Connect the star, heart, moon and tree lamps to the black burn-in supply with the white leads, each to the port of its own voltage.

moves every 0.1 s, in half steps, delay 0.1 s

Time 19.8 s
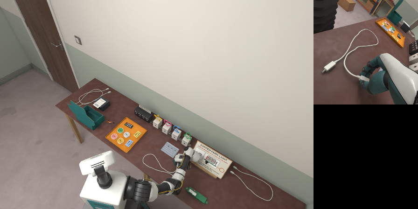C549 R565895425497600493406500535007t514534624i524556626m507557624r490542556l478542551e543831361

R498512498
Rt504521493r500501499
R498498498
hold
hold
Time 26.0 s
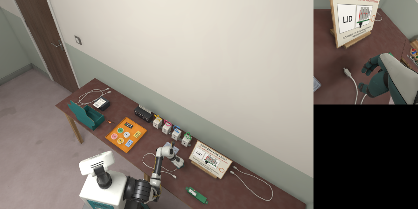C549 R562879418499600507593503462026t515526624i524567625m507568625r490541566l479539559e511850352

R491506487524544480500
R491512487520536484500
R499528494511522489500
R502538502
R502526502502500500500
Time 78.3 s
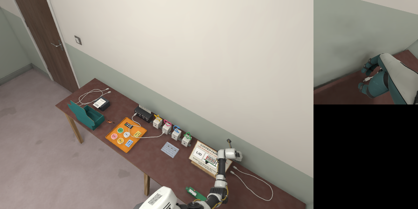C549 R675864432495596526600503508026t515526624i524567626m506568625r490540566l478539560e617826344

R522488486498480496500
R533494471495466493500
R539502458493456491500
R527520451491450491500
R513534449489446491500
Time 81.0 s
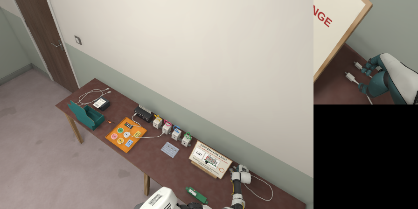C549 R687888407500600507547494588026t515526624i524567625m506568625r490540566l478539560e634817316

R483532510493496509500
R487532507495498506500
R492528503
R494522497
R496514496
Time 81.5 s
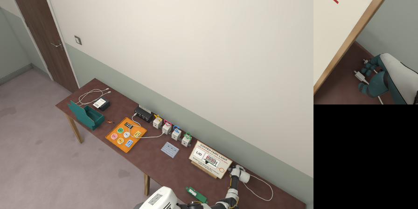C549 R684898410493600503545500589026t515526624i524567625m506568625r490540566l478539560e628823327

hold
R496502496
Rm500501501
Rt500501500
Rt500504500i500495500m500497501
hold
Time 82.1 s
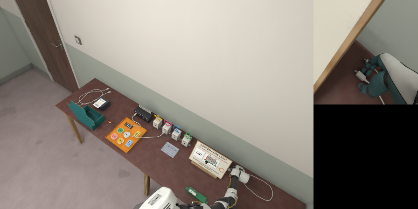C549 R684898410494600504545500589026t515526624i524567625m506566624r490540566l478539560e626824329

Rt500504500i500494500m500496501
Rt500504500i500494499m500496500
Ri500494500m500495500
Rt500503500i500495500
Rt500499500i500501500m500496500
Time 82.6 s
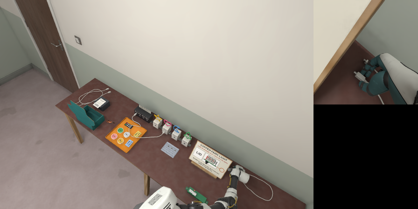C549 R684898410494600504545499589015t515531624i524559625m507562625r490540566l478539560e626824329

Rm500496500
Rm500496500
Rm500496501
Rm500497501
Rm500496501
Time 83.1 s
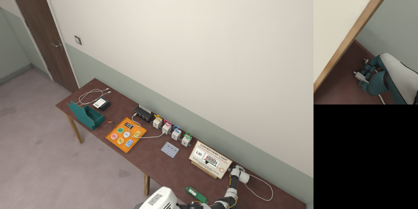C549 R684898410494600504545499589012t516531624i524560625m507557624r490540566l478539560e626824329

Rm500496500
Rt500501500m499500500
Rt500511497i499495498m499498498r500500499l501500499
Rt501520494i498491497m499494497r500500497l501500497
Rt502526491i498488496m499490495
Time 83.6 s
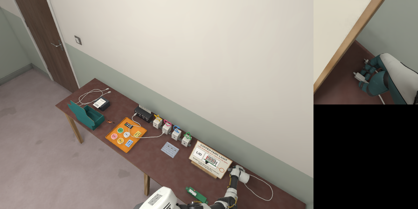C549 R684898410494600504545500589011t516531624i524559625m506553624r490540566l479539559e626824329

Rt502523491r500500497
Rm500490495r500500497l500500498
Rt502523491i498489496l501500498
Rm500489495r500500497l501501498
R494498497i498488496r500500497l500501498
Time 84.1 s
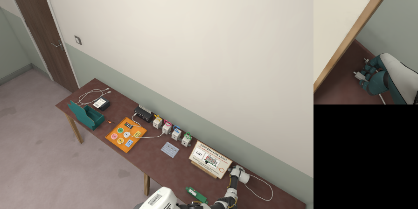C549 R684899410494600503545500589006t516534623i524557625m506553624r490540561l479539556e626824329

R496480496
R496458496t502524491r500501497l500500498
R499440494498502500500
R499436490494506501500i497488495m500488494l500501498
R503430488482520500500
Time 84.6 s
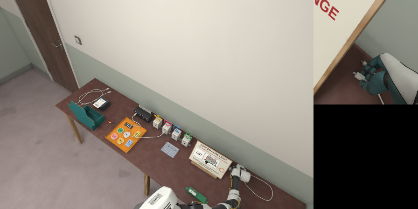C549 R684892409494600503546501589005t515534624i524557625m505553625r490541558l479540553e631821323

R507424489472534495500t502524490i497487495r499501499
R511420487473546489500
R514418483477554486500
R512414481484558480500r500502499
R512412481491558475500
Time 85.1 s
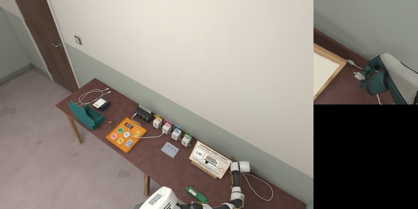C549 R688872405498599484573512567005t515534624i523557625m506553625r490541556l478541551e634814323

R510410479495556469500
R508408479500554466500
R508406477504550462500
R509400473506546458500
R509390467507542454500
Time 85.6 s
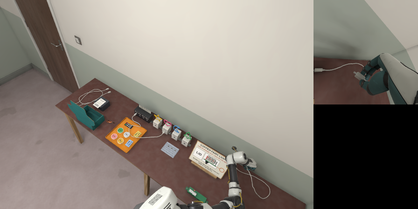C549 R692848400517596479597488521005t516535624i523557625m506553625r490543556l478541551e633815328

R510384465505538452500
R510378465503532452500
R509372467499526454500
R509372471496520461500
R507372475493516469500
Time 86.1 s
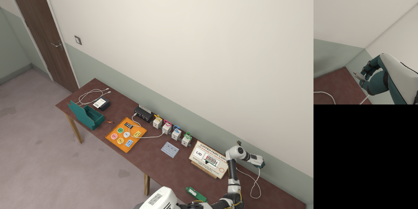C549 R697815391550583474584446488005t516535624i523557625m506553625r490543556l478541551e633813332

R505366474493512475500
R503368474492508481500
R499368470493508489500
R494368463496506498500
R488368457500502502500
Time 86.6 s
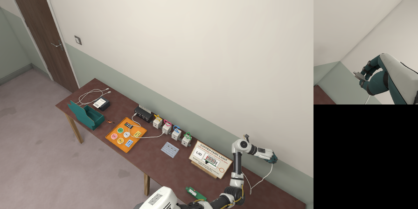C549 R699780384562570464569430483005t516535624i523557625m506553625r490543556l478541551e633804339

R483370450501498506500
R478374443505494509500
R474378437507490509500
R469382430507484507500
R465384426510478503500
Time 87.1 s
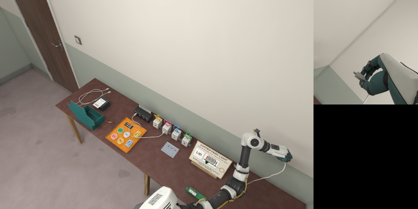C549 R695746370558575468574435483005t516535624i523557625m506553625r490543556l478541551e633790347

R460388423511474495500
R454392421512474485500
R448396422511476475500
R437406429509480469500
R410434452506486464500
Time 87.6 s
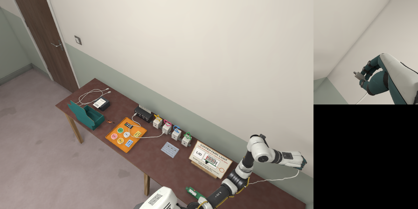C549 R684716349569572490572430493005t516535624i523557625m506552625r490543556l478541551e631776352

R389468484500494466500
R391514527495500475500
R403554562493502485500
R419578578493502489500
R430590575495502491500
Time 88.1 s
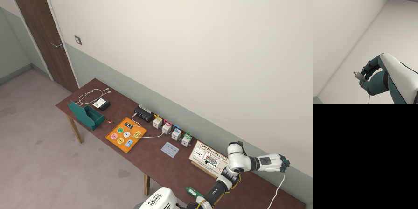C549 R659713348586551495551414497005t516535624i523557625m506552625r490543556l478541551e625782360

R434600570497502494500
R439606566499500494500
R444614558499498494500
R451618549499496494500
R458620538500496496500
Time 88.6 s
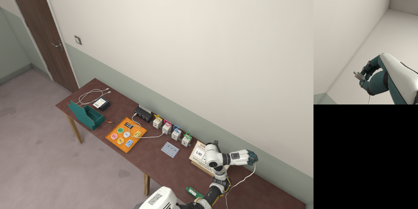C549 R642741367590544494544410499005t516535624i523557625m506552625r490543556l478541551e619811356

R463624528502496496500
R468626519502494498500
R471628509502492498500
R472626497502492498500
R475618489502492498500
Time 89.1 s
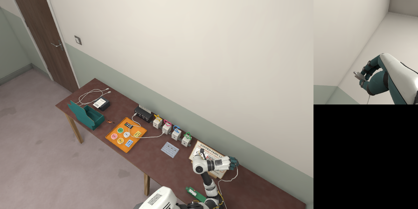C549 R633776374592539499539408500005t516535624i523557625m506552625r490543556l478541551e612837333

R481590486500492498500
R487562487500494500500
R493530493500496500500
hold
hold
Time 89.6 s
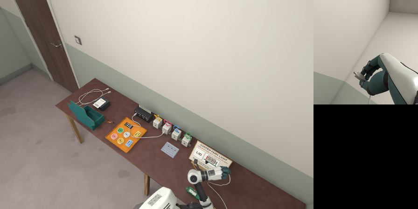C549 R629798371592538506538407501005t516535624i523557625m506552625r490543556l478541551e607846310

hold
hold
hold
R498498502
R498500504
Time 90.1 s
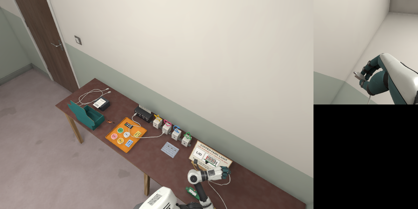C549 R629798371592538506538407502005t516535624i523557625m506552625r490543556l478541551e607846310

hold
hold
hold
hold
B502502500
B508508502
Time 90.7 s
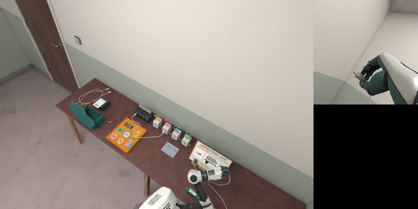C549 R630798371592538505538407502005t516535624i523557625m506552625r490543556l478541551e606846310

B516516504
B524525506
B532533508
B538540509
R491496505 B541543510
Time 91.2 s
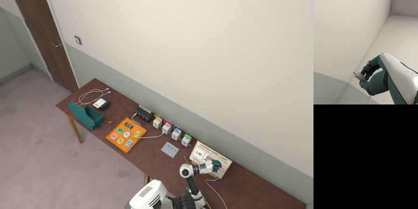C549 R614798384592538507538407502005t516535624i523557625m506552625r490543556l478541551e593848322

B543545511
B544545511
B543544510
B540541510
B534536509
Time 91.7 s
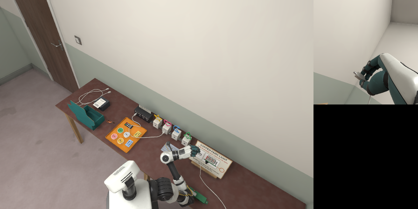C549 R583798409592538511538407504005t516535624i523557625m506552625r490543556l478541551e567846345

B529530507
B522523505
B514514503
B506506502
B505505502
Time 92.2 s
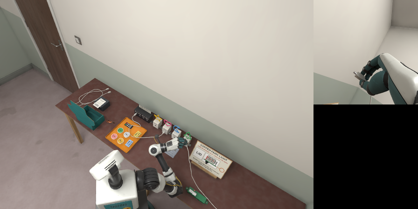C549 R566798422592538513537407505005t516535624i523557625m506552625r490543556l478541551e550846358

B511510503
B521518504
B530526506
B537533508
B542537510
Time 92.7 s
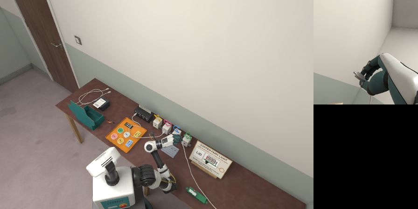C549 R555798431591538515538407505005t516535624i523557625m506552625r490543556l478541551e538847367

B545540510
B546541510
B546541511
B543539511
B541537509
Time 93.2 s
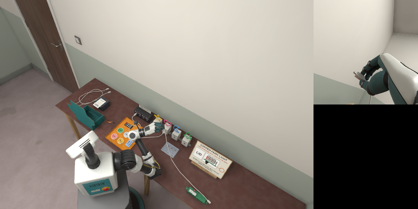C549 R524798455591538518537407507005t516535624i523557625m506552625r490543556l478541551e512846389

B535531508
B529525507
B520518505
B511510502
hold
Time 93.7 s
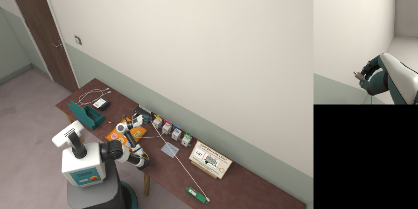C549 R503798471590538520537407508005t515535624i523557625m506552625r490543556l478541551e493846405

hold
hold
hold
hold
hold
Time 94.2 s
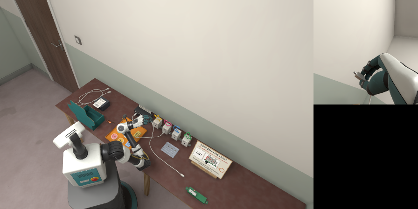C549 R504798469590538521537407508005t515535624i523557625m506552625r490543556l478541551e491846406

hold
hold
hold
hold
hold
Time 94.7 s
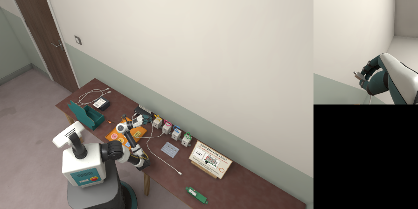C549 R504798470590538521537407508005t515535624i523557625m506552625r490543556l478541551e491846406

hold
hold
hold
R489508505505502509500
R483520510510502519500
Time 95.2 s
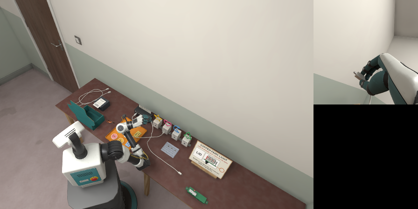C549 R503798470590538521538408507005t515535624i523557625m506552625r490543556l478541551e491846406

R468536521515504530500
R455550531518504540500
R441564542517504548500
R435574549515502550500
R438584556513502548500
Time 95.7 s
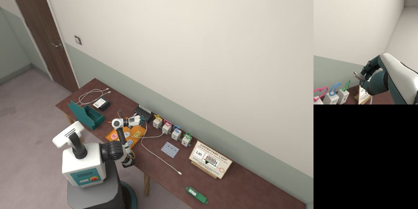C549 R492813478572565525568427493005t515535624i523557625m506552625r490543556l478541551e463855413

R450590555510500541500
R470598555506498535500
R490604553507498533500
R513606550509500531500
R529606547509502531500
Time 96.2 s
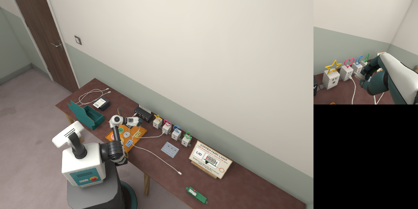C549 R482842494545584531589456488005t515535624i523557625m506552625r490543556l478541551e449856416

R542602543509504533500
R551598533508510537500
R556592522506518539500
R555582512502524540500
R549566497496530538500
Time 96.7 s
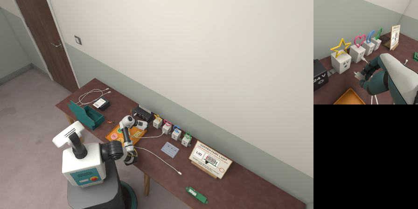C549 R495871504519592533596489476005t515535624i523557625m506552625r490543556l478541551e467853417

R540550486491532531500
R531542493492522517500
R526544505495510508500
R519544512
R514536516
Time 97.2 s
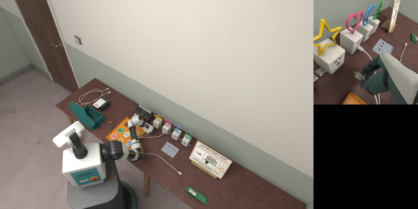C549 R504886503506596526590505457005t515535624i523557625m506552625r490543556l478541551e478848422

R507520509
hold
hold
hold
hold
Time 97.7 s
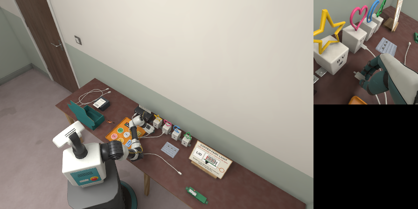C549 R506890505506596526590505458005t515535624i523557625m506552625r490543556l478541551e477848423

R503496506494502503500
R508496515487506509500
R514496524479508512500
R515496526474510513500
R514494524481508512500
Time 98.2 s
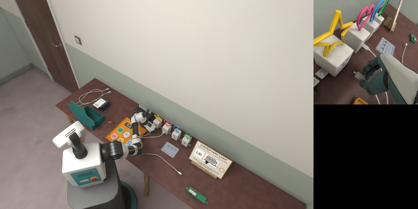C549 R508890509500599514588506453005t515535624i523557625m506552625r490543556l478541551e476844431

R512494519489504507500
R512494515
R511494513500500500500
R505496507
hold
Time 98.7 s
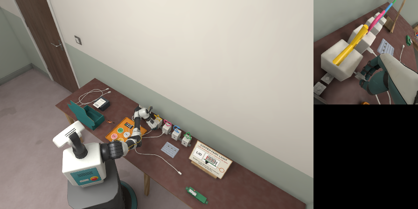C549 R511890514496600506586507450005t515535624i523557625m506552625r490543556l478541551e473837444

hold
hold
R502496500
R504494502
R504494504
R504496504
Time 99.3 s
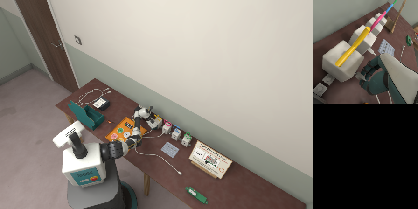C549 R512890514496600506586507450005t515535624i523557625m506552625r490543556l478541551e473836445

R502496504
R502494504
R502494502
hold
hold
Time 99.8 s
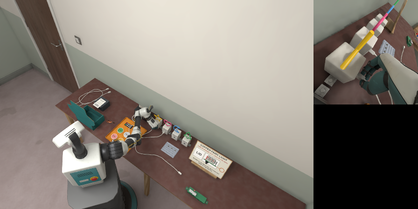C549 R513890515496600506586507450005t515534624i523557625m506552625r490543556l478541551e473835447

hold
R503494506
R505494511
R505492513
R507492515
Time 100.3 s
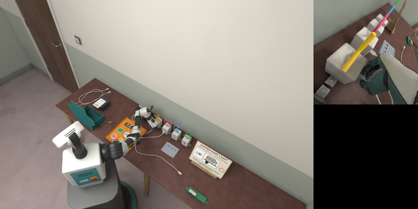C549 R513890516496600505586507450005t515535624i523557625m506552625r490543556l478541551e472834448

R508492517
R508492519
hold
hold
hold
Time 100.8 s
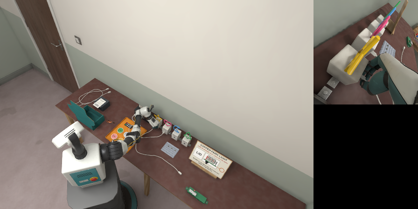C549 R514890517495600505586506449005t514535624i523557625m506552625r490543556l478541551e471832451

hold
R501494508
R498494502
R496496498
R495496493
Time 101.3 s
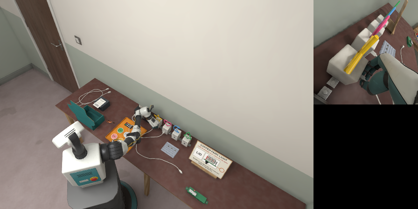C549 R514890517496600506586507450005t515535624i523557625m506552625r490543556l478541551e472833450

hold
R494496495
hold
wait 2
Rt501517494i499492496m500494496r500499502l500500501
Rt500503499i500502499m500506499r500498506l501498503
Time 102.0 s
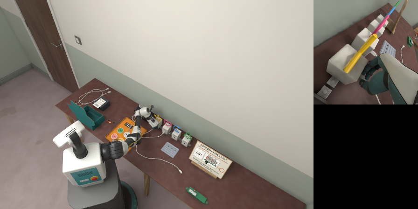C549 R514890517496600506586507450005t516535624i523558626m506552625r490543556l478541551e472834448

Rt499493501i501508500m500514501r500499506l501498507
Rt499491501i500509500m500515501r500498508
Rt498489501i500508500m500511501r500499505
Rt499495500i500503500m500504500l500500502
Rt500499500r500500502
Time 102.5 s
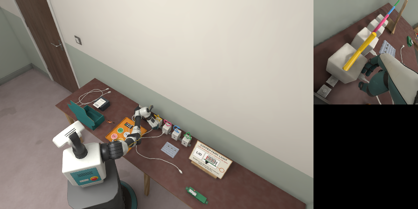C549 R513890517496600506586507450025t515527624i523567625m506567625r490540565l479539558e472834448

R498492496m500499500r500500501l500500501
R497476492
R495462485
R498460482500492500500
R502468482498480502500
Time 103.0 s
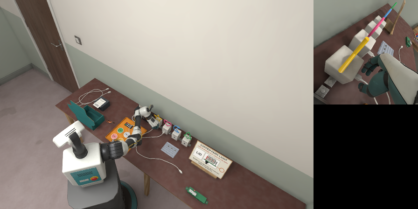C549 R513887516496600506586506450026t515526624i524568625m506567625r490540566l479539559e474835445

R503478486494464501500
R501486492492450501500
R501488492488442499500
R499488488486440497500
R497488488484440498500
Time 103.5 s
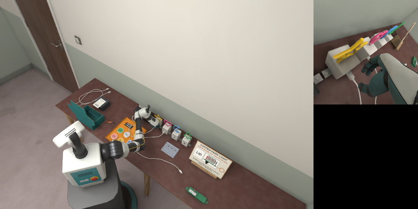C549 R514881512495600498599505484026t515526624i524568625m506567625r490540566l479539559e481839436

R497490486484442498500
R497490486482442498500
R495490487480442498500
R497488490478442496500
R497488490478444496500
